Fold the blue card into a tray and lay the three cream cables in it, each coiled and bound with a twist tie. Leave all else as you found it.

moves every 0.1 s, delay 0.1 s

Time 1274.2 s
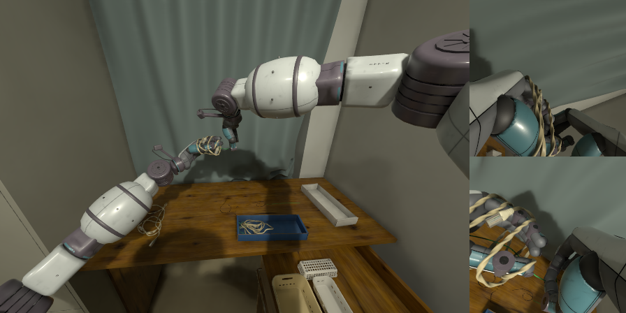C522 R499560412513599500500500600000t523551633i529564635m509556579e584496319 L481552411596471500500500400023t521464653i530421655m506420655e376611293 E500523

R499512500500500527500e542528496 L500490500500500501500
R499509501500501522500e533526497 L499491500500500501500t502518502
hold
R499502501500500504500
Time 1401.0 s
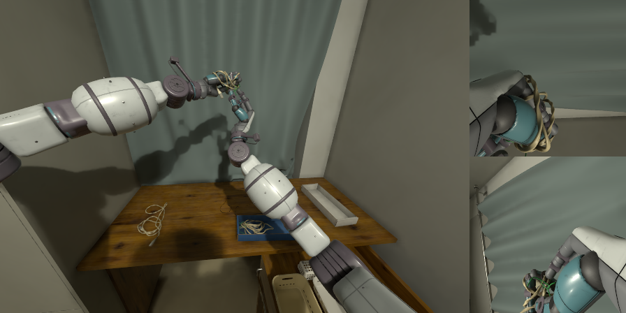C522 R501502421459411521555495584020t521530653i522586654m508554593e570611318 L500488427594466508496468405000t516443652i530443653m505435656e378526312 E500523

Rt500505500i500496500
Rt500504500i501496500
Rt500503500i501496500
Rt500504500i501496500
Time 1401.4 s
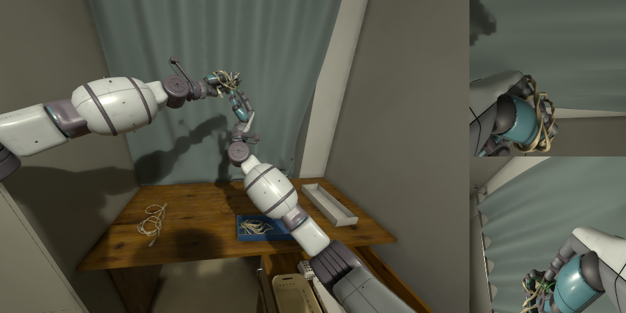C522 R501502421459411521555495584013t521536653i523583655m508554593e569611318 L500488427594466508496468405000t516443652i530443653m505435656e378526312 E500523

Rt500504500i500496500
Rt500504500i500496500
Rt500504500i500495500
Rt499504500i500495500
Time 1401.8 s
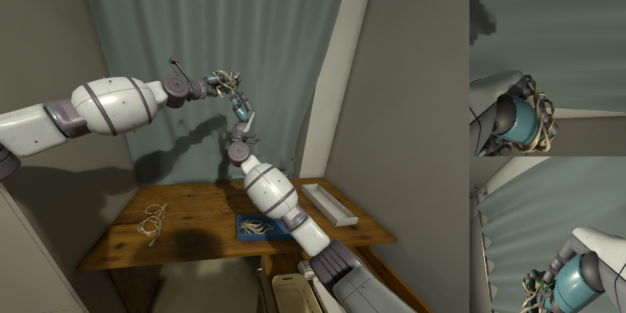C522 R501502421459411521555495584006t522540653i524579655m508554593e569611318 L500488427594466508496468405000t516443652i530443653m505435656e378526312 E500523

Rt500504500i501495500
Rt500504500i501495500
Rt500504500i501494500
Rt500504500i500494500
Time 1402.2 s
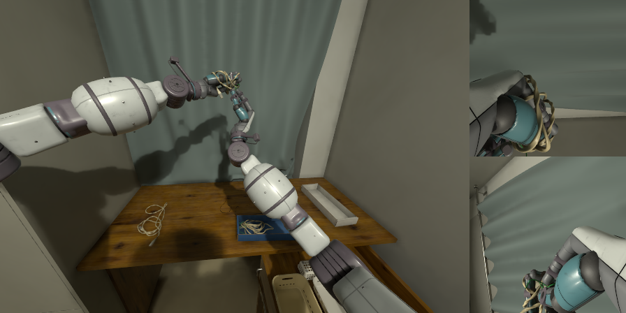C522 R501502421459411521555495584000t521545653i524573655m508554593e569611318 L500488427594466508496468405000t516443652i530443653m505435656e378526312 E500523

Rt500504500i500494500
Rt500505500i501494499
Rt500505500i501493499
Rt500505500i501494499
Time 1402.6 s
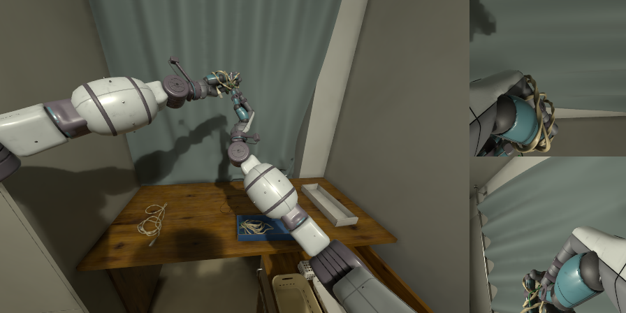C522 R501502421459411521555495584000t521549654i525567656m508554593e569611318 L500488427594466508496468405000t516443652i530443653m505435656e378526312 E500523

Rt501506498i501494498
Rt502517494i503483494m501500497
Rt503529488i505472488m501499496
Rt504535486i506470486
